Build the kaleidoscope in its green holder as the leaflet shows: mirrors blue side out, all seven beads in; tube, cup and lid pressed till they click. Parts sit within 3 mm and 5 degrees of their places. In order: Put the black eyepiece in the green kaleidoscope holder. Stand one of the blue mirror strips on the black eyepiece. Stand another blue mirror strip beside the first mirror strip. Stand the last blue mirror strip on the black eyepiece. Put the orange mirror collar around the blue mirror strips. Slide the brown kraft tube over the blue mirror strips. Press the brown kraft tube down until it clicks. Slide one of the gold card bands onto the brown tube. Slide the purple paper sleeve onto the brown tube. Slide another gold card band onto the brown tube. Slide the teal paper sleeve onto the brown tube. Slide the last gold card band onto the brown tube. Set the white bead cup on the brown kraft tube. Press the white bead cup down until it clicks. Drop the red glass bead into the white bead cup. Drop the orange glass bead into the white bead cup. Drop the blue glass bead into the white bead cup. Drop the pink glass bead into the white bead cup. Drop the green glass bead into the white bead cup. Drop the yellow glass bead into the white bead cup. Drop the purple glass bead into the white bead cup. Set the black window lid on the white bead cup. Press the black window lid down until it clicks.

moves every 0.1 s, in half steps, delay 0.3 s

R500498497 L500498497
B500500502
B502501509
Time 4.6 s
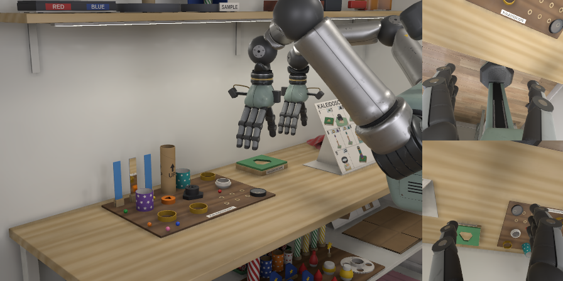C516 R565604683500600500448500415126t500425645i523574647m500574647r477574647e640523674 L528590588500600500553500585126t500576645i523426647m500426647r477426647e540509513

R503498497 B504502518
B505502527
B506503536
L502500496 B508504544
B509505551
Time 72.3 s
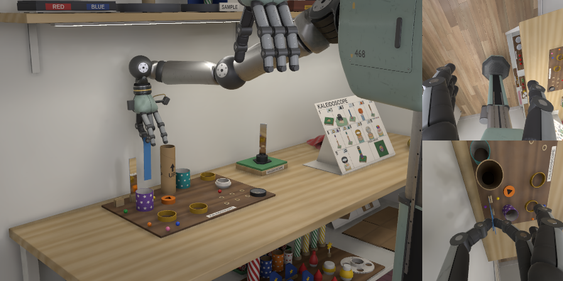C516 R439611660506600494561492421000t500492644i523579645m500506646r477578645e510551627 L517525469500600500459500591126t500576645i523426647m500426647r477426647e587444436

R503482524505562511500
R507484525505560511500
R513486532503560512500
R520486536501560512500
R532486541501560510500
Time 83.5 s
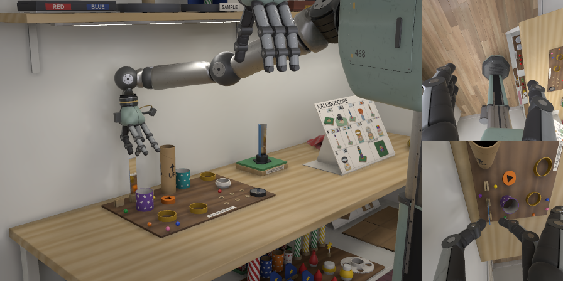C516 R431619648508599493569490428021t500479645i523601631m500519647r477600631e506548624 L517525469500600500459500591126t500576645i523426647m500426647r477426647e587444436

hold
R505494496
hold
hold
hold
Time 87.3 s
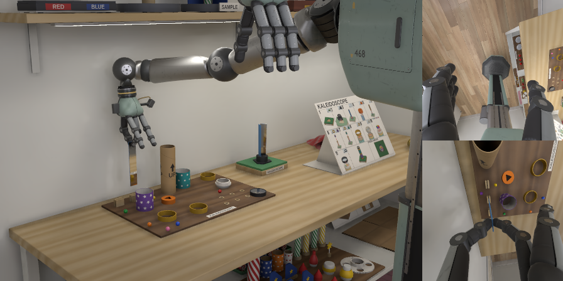C516 R429611648508599493569489429000t500491645i523588641m500506646r477588641e505545625 L517525469500600500459500591126t500576645i523426647m500426647r477426647e587444436

R516498491507530504500r500497501e512544478
R524500489510544506500e520558467
R530500487510556506500r500496502e525568456
R532500487510560507500r500496502
R530500487510560507500
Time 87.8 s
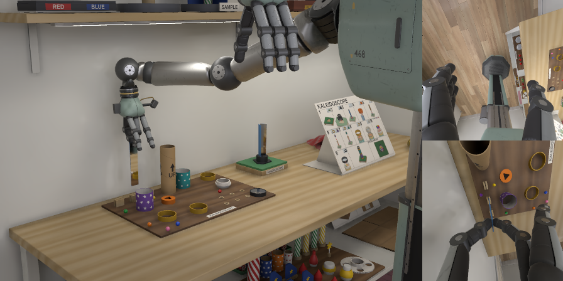C516 R431612648505600495557493418000t500491645i523585643m500506646r477583643e507551622 L517525469500600500459500591126t500576645i523426647m500426647r477426647e587444436

R530502487508560508500
R528502490509560510500
R528502490508558512500
R528502488506560513500
R530502487506560513500
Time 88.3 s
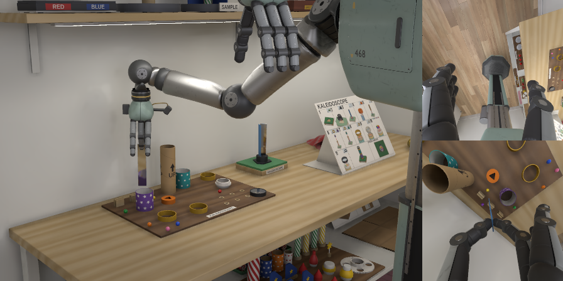C516 R439613645498600504504504400000t500491645i523585643m500506646r477579645e515569609 L517525468500600500459500591126t500576645i523426647m500426647r477426647e587444436

R530500487504558515500
R528502488502558516500
R528502488502558516500
R528502490501558518500
R530504489502558520500
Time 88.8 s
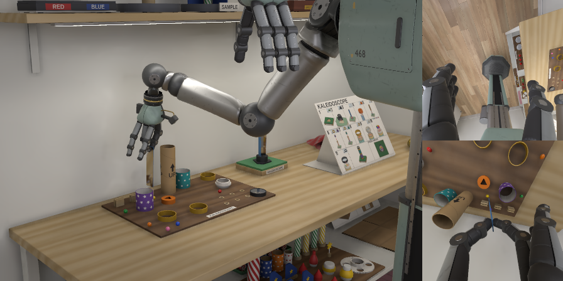C516 R446614642489599513448506415000t500491645i523585643m500506646r477578645e528581604 L517525469500600500459500591126t500576645i523426647m500426647r477426647e587444436

R528502490500558521500
R530502489498558521500
R533502493496556522500
R537504498496556522500
R541502507494556523500
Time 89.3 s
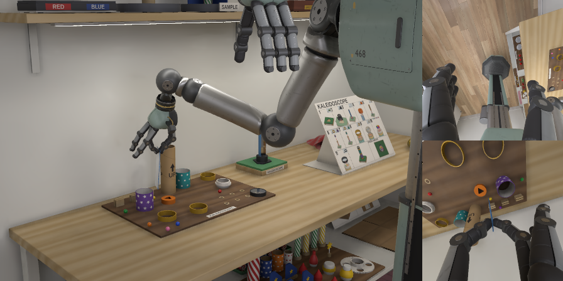C516 R453615640482596522411493456000t500491645i523585643m500506646r477578645e542589604 L517525469500600500459500591126t500576645i523426647m500426647r477426647e587444436

R549500513494556523500
R559498525491554521500
R566496535489552522500
R577496551489550520500
R587494565488546516500
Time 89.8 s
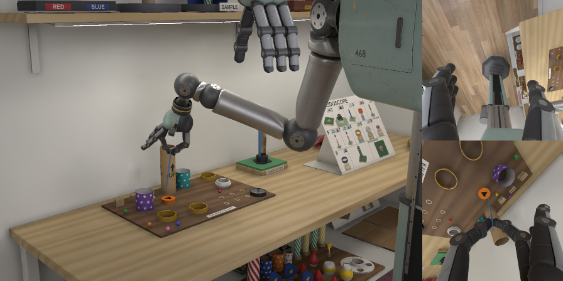C516 R464616642476593529404473508000t500491645i523585643m500506646r477578645e559593608 L517525469500600500459500591126t500576645i523426647m500426647r477426647e586444436

R590492576489540511500
R590490583490532507500
R587490588490524501500
R586488592489518499500
R588488598491512496500
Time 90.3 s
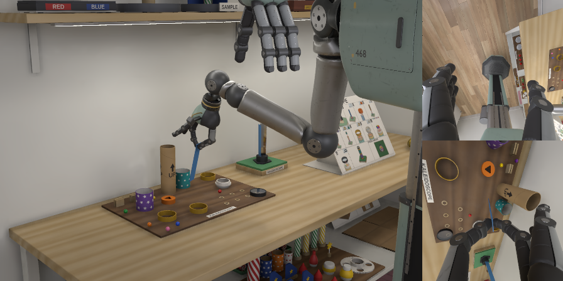C516 R486615659475592529422463550000t500491644i523585643m500506646r477578645e572596601 L517525468500600500459500591126t500576645i523426647m500426647r477426647e586444436

R586488598492508494500
R583486597492504492500
R585484597492502492500
R583486595492504492500
R583488595492504492500
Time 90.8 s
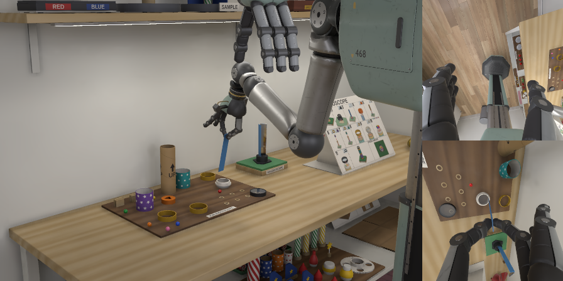C516 R510613685480595523429470564000t500491644i523585643m500506646r477578645e562595599 L517525468500600500459500591126t500576645i523426647m500426647r477426647e586444436

R585486597492502492500
R585486597492502492500
R583486595493504491500
R581486596493504491500
R565492590493502491500
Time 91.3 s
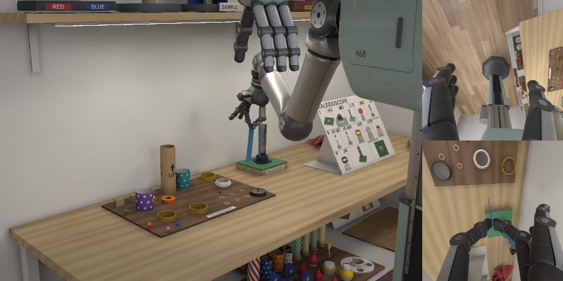C516 R533610711487598514429481568000t500491644i523585643m500506646r477578645e557589620 L517525469500600500459500591126t500576645i523426647m500426647r477426647e586444436

R547500585494502493500
R515510562497502497500
R490514540
R487510520
hold
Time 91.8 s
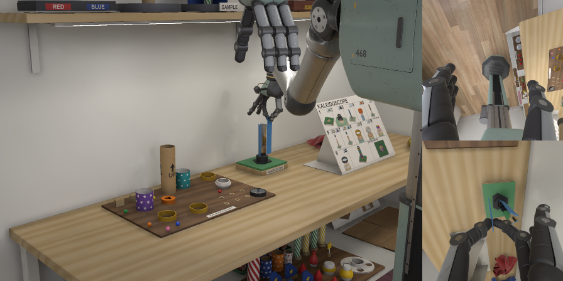C516 R549609736493600507430491571000t500491644i523585643m500506646r477578645e563574644 L517525469500600500459500591126t500576645i523426647m500426647r477426647e586444436

hold
hold
hold
hold
hold
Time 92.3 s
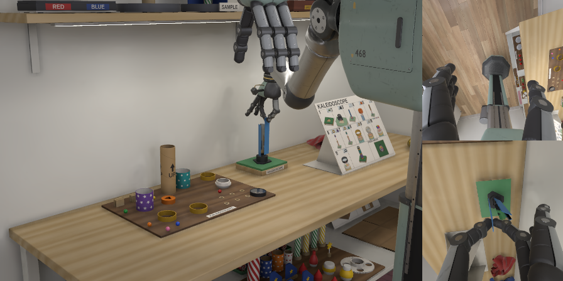C516 R547611740494600507430491571000t500491644i523585643m500506646r477578645e563570649 L517525468500600500459500591126t500576645i523426647m500426647r477426647e586444436

hold
R502498499
hold
R502498499
hold
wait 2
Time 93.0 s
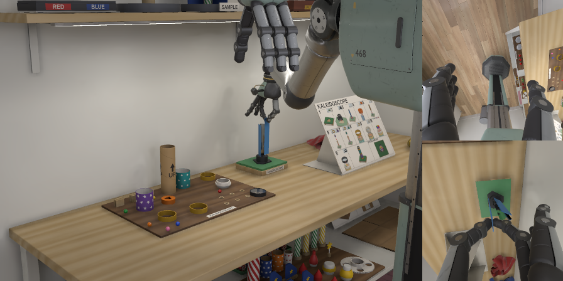C516 R547611740494600507430491571000t500491644i523585643m500506646r477578645e563570649 L517525469500600500459500591126t500576645i523426647m500426647r477426647e586444436

Rt500508496m500489495r500499500
hold
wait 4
R496502507
R492504515
R492506517
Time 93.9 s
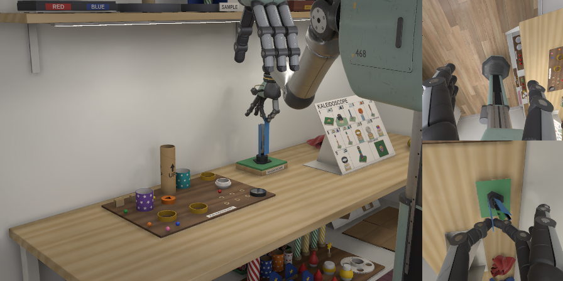C516 R547611740494600507430491571000t500492644i523585643m500506646r477577645e563570649 L517525469500600500459500591126t500576645i523426647m500426647r477426647e586444436

R496508514
R498502509
hold
R503498497
hold
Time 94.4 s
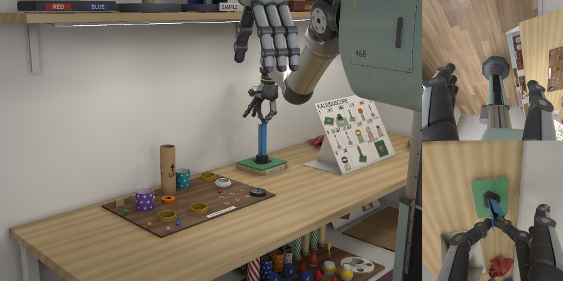C516 R545613744494600507430491571000t500492644i523585643m500506646r477577645e562567652 L517525469500600500459500591126t500576645i523426647m500426647r477426647e586444436

hold
hold
R502500501
R502500501
R502502501
R504506501
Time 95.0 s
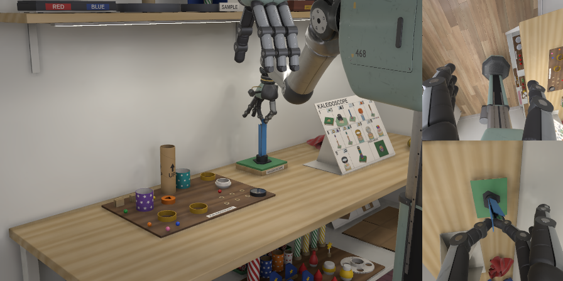C516 R545613744494600507430491571000t500492644i523585643m500506646r477577645e562567652 L517525469500600500459500591126t500576645i523426647m500426647r477426647e586444436

R504508501
R504506499
hold
R502500499
R502498499
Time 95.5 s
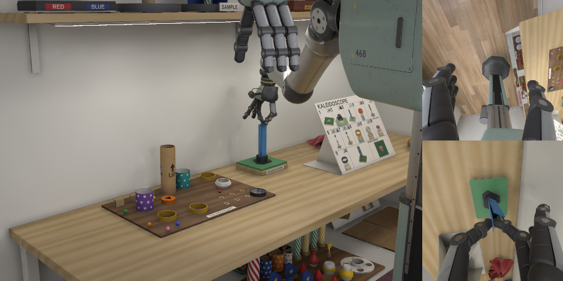C516 R545615745494600507430491571000t500492644i523585643m500506646r477577645e562566652 L517525469500600500459500591126t500576645i523426647m500426647r477426647e586444436

hold
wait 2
R504506499
R506516498
R505520496501500502500
R504516499
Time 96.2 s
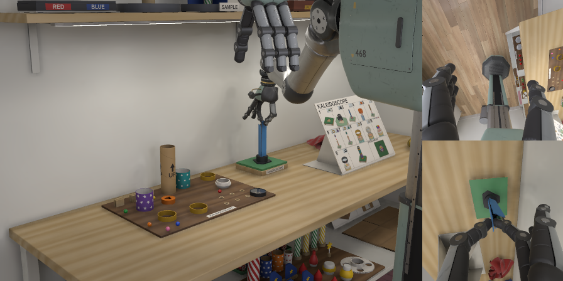C516 R545615745494600507430491571000t500492644i523585643m500506646r477577645e562566652 L517525469500600500459500591126t500576645i523426647m500426647r477426647e586444436

R504508499501498502500
hold
hold
hold
Rt500504499i500502499m500494498
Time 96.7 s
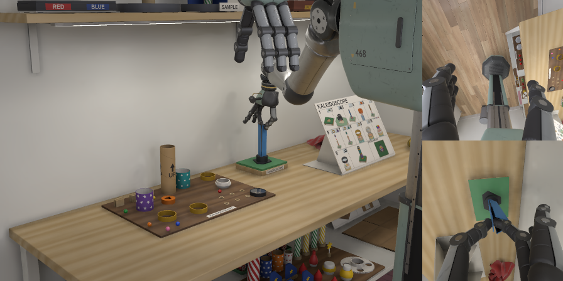C516 R545620745493599507430490571000t500492644i523585643m500506646r477577645e562567651 L517525469500600500459500591126t500576645i523426647m500426647r477426647e586444436

Rt500500501i500501500m500499500
Rt500499500m500501500
hold
Rt500499499i500499500m500501499
Rt500498500i500500501m500501500r500502499
Rt500498500i500502499m500502500r500503499
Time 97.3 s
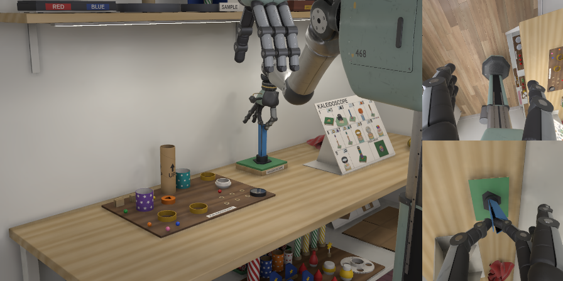C516 R545619744493599507430490570000t500491645i523585642m500508647r477577645e562567651 L517525468500600500459500591126t500576645i523426647m500426647r477426647e586444436

hold
R502486499i500506496r500508496
R501468498i500510493r500514492
R503454497t500499500i500508494r500515491
R503450497i500510492m500501500r500513491
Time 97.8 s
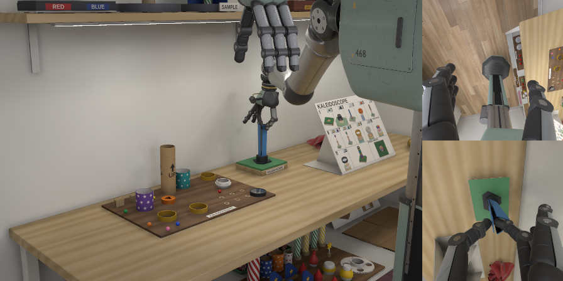C516 R545620744493599507430490570003t500489644i523586642m500510646r477580644e562567651 L517525469500600500459500591126t500576645i523426647m500426647r477426647e586444436

R502460499i500508493r500510492
R502480499i500507494r500507494
Rr500505496
hold
Ri500501499
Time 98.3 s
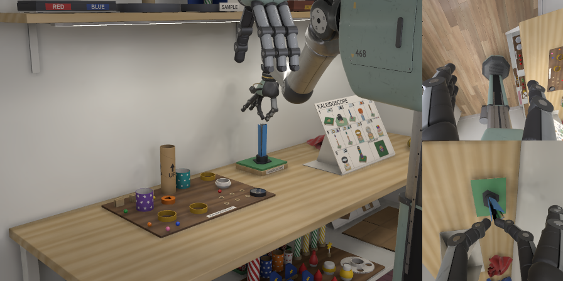C516 R545610744493599508430489570005t500488645i523598633m500511646r477597633e562566652 L517525468500600500459500591126t500576645i523426647m500426647r477426647e586444436

R504498499t500482501i500502498m500509500r500490508
Rt500479502m500511501r500484512
Rt500479501m500512501
Rt500479500m500513501r500483510
Rt500483499m500513501r500482509
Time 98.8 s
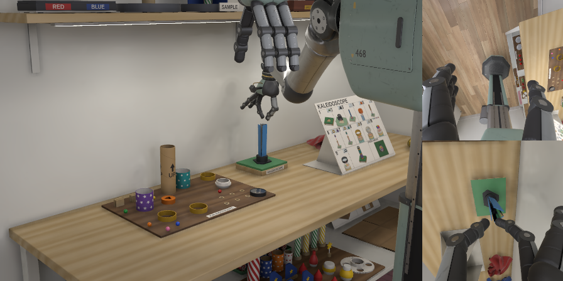C516 R545609744493599507430490570015t500481645i523603629m500514646r477598633e562566652 L517525469500600500459500591126t500576645i523426647m500426647r477426647e586444436

Rm500513500r500482508
Rm500513500r500481507
Rm500512499r500481506
Rm500509499r500481505
Rm500506499r500481503
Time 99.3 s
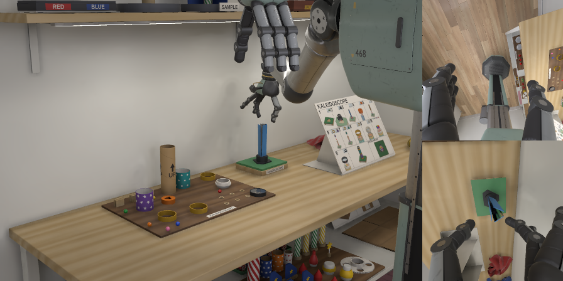C516 R545609744493599507430490570058t500457645i523604628m500533648r477572648e562566652 L517525469500600500459500591126t500576645i523426647m500426647r477426647e586444436

Rt500499500r500480502
Rr500480501
Rr500481500
R496498487501504502500r500481499
R485498463501508504500r500481497
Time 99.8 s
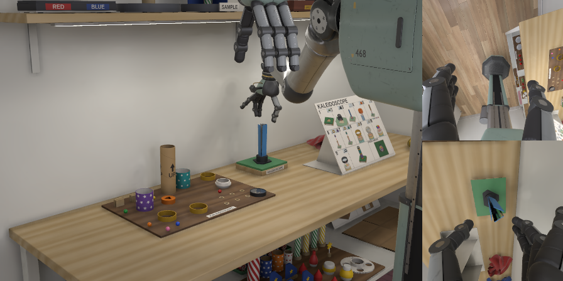C516 R545609744493599507430490570071t500455645i523604628m500544647r477544654e562566652 L517525469500600500459500591126t500576645i523426647m500426647r477426647e586444436

R473500433504514507500r500481496
R461500405505520511500t500500499r500482495
R452500389506522513500t500500499r500482494
R449498386506522513500r500483493
R452500387504522513500r500483492
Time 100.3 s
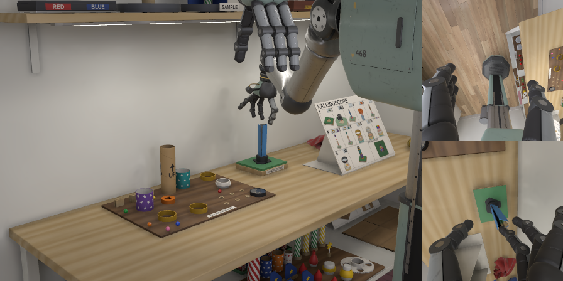C516 R540609734490599510436485576072t500454645i523604628m500544647r477516651e560573645 L517525469500600500459500591126t500576645i523426647m500426647r477426647e586444436

R453502391504522513500r500485492
R452502389504524513500t500500501r500489493
R449502385502524514500r500493494e516532400
R450500387502522516500r500496495
R450500387502522516500r500497495
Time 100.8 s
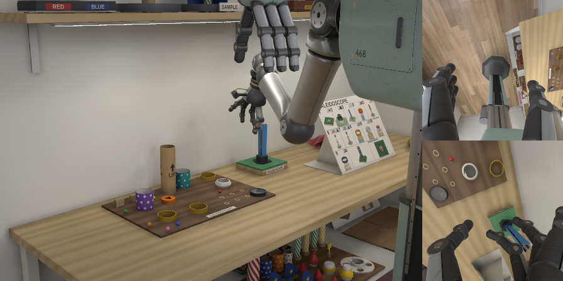C516 R526610703481596519456474586072t500454644i523604628m500544647r477491641e558590617 L517525468500600500459500591126t500576645i523426647m500426647r477426647e586444436

R449502385502522516500r500497495
R451504391500520516500r500497495
R447508394499522517500r500497495
R440514398499524517500r500497495
R432526405495526520500r500497494
